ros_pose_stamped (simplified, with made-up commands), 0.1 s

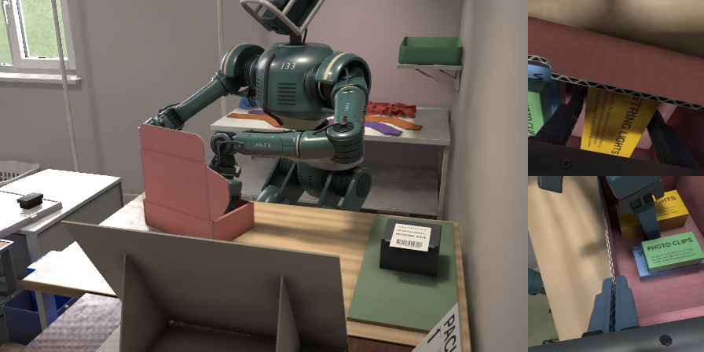R 450 17 67, -13 73 -67, 98 18 0, 2. L 493 163 20, 26 4 -96, -17 99 -1, 71. Base. Camera 1232 1168 594, -63 -70 -34, -74 68 -2
right_pose: {position: {x: 0.4498, y: 0.0170, z: 0.0672}, orientation: {x: -0.584, y: -0.703, z: -0.261, w: 0.310}}
right_gripper: {position: 0.0023}
left_pose: {position: {x: 0.4927, y: 0.1630, z: 0.0204}, orientation: {x: -0.086, y: 0.987, z: 0.008, w: 0.133}}
left_gripper: {position: 0.0712}
base: {forward: 0.0000, left: 0.0000, turn_left: 0.000}

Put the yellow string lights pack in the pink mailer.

right_pose: {position: {x: 0.4497, y: 0.0171, z: 0.0673}, orientation: {x: -0.584, y: -0.703, z: -0.262, w: 0.311}}
right_gripper: {position: 0.0000}
left_pose: {position: {x: 0.4915, y: 0.1637, z: 0.0404}, orientation: {x: -0.086, y: 0.987, z: 0.009, w: 0.132}}
left_gripper: {position: 0.0738}
